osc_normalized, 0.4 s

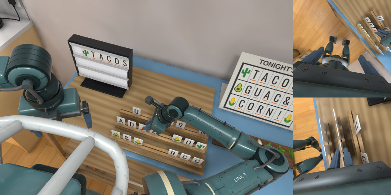R 394 -271 101, 24 39 -89, 85 -52 0, 13. L 289 -7 380, 0 0 -100, 0 -100 0, 110. Base. Camera 15 -125 832, 57 -19 -80, -24 -97 7

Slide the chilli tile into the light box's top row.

[0.001, -0.006, 0.031, 0.000, 0.000, 0.000, 1.00, 0.000, 0.000, 0.000, 0.000, 0.000, 0.000, -1.00, 0.000, 0.000, 0.000]
